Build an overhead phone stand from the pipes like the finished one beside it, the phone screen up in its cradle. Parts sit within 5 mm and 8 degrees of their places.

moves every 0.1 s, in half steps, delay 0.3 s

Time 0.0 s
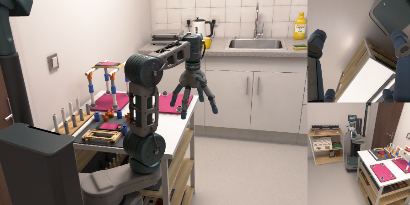C522 R533631544500600500413500549161t500407658i593500658m500593658r407500658e488575491

hold
R500494500
R500480500e500482500
R500464500e500464500
R500450500e498454499
R500448500e498454501
R500452500e500454500
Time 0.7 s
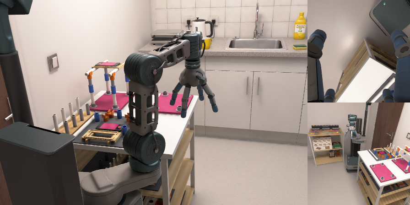C522 R533627544500600500413500549161t500407658i593500658m500593658r407500658e488571491

R500464500e504458499
R500482500e504476499
hold
hold
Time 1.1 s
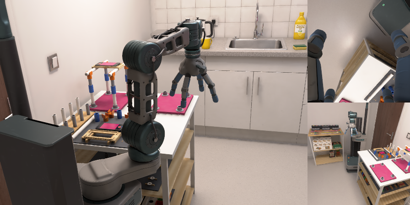C522 R533617544500600500413500549161t500407658i593500658m500593658r407500658e488561491

hold
hold
B500500498
B500500492
B500500481
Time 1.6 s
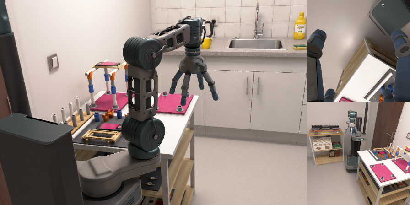C522 R533617544500600500413500549161t500407658i593500658m500593658r407500658e488560491

B500500469
R502500499 B500500458
B500500450
R501500498 B500500442
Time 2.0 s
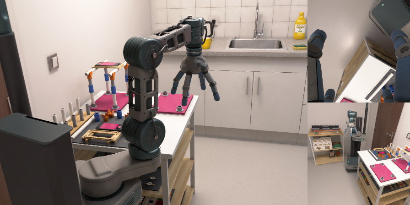C522 R536617540500600500415500552161t500407658i593500658m500593658r407500658e490560488

R501500498 B500500436
B500500430
B500500426
B500500424
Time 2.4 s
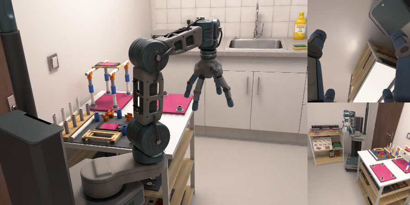C522 R549617523500600500425500566161t500407658i593500658m500593658r407500658e495560479

B500500424
B500500424
B500500426
B500500431
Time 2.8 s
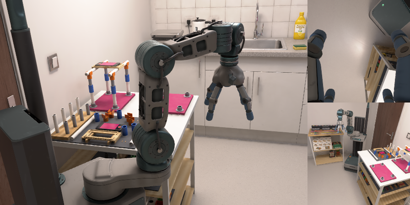C522 R561617496500600500442500581161t500407658i593500658m500593658r407500658e498560465

B500500437
B500500444
B500500452
B500500462
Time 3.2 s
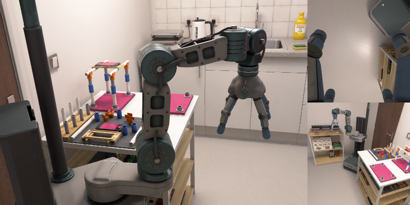C522 R567617468500600500461500592161t500407658i593500658m500593658r407500658e499560452

B500500473
R499498502 B500500483
R499498504
B503500499
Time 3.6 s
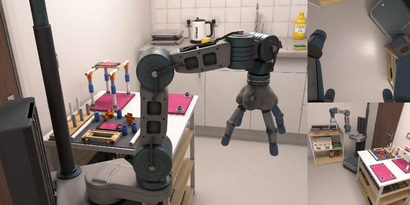C522 R567617450500600500474500597161t500407658i593500658m500593658r407500658e498560445

B509500501
B516500501
R504502501 B522500501
B528500501
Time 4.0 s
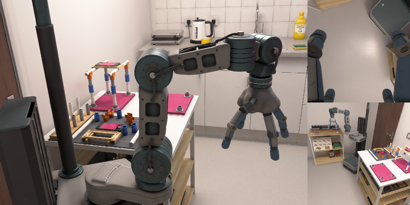C522 R567616448500600500476500597161t500407658i593500658m500593658r407500658e499560445

B534500501
B540500501
B545500501
B549500501
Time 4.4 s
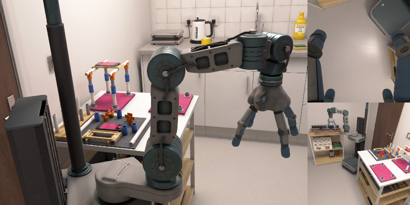C522 R578616451500600500476500597161t500407658i593500658m500593658r407500658e511560448

B554500501
B558500500
B562500501
B564500501
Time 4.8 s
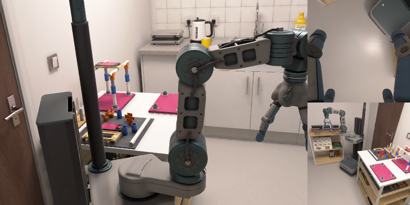C522 R599617457500600500476500597161t500407658i593500658m500593658r407500658e532560453

B567500501
B569500501
B570500501
B570500501
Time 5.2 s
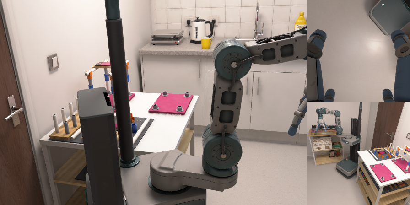C522 R626617464500600500476500597161t500407658i593500658m500593658r407500658e560560461

B571500501
B570500501
B569500501
B568500501
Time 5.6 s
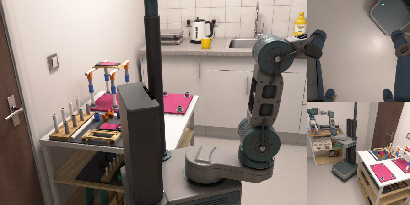C522 R656617472500600500475500597161t500407658i593500658m500593658r407500658e591560468

B565500501
B562500501
B559500501
B556500501
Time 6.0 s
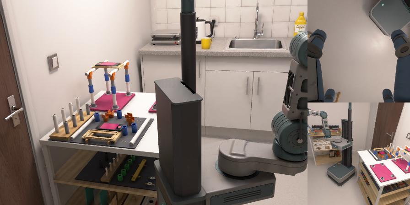C522 R687617480500600500475500597161t500407658i593500658m500593658r407500658e621560476

B551500501
B546500501
B541500501
B536500501
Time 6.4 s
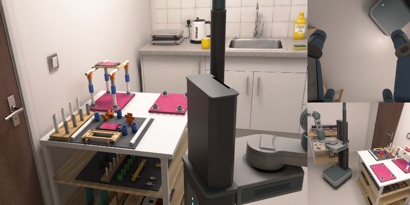C522 R712617487500600500475500597161t500407658i593500658m500593658r407500658e645560483

B530500500
B524500500
B518500500
B511500500
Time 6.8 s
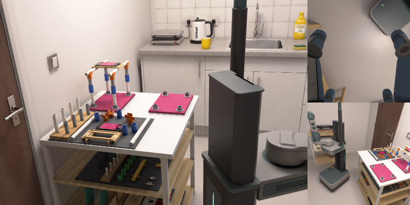C522 R729617492500600500474500597161t500407658i593500658m500593658r407500658e661560487

hold
B501500502
B502500505
B504500510
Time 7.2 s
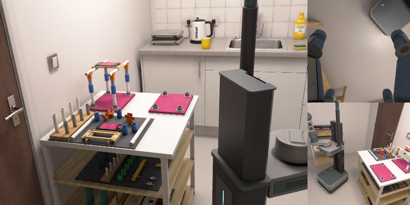C522 R736617493500600500474500597161t500407658i593500658m500593658r407500658e666560488

B505500514
B506500519
B508500523
B510500528
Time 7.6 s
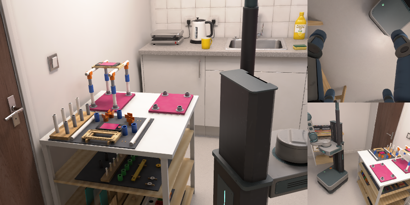C522 R737617496500600500473500596161t500407658i593500658m500593658r407500658e668560490

B511501531
B512501535
B514501538
B515501542
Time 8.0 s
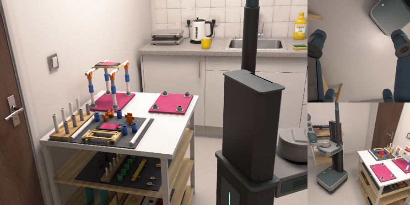C522 R740617507500600500465500594161t500407658i593500658m500593658r407500658e672560497

R501500502 B516501546
B518501550
B519501553
B520501556
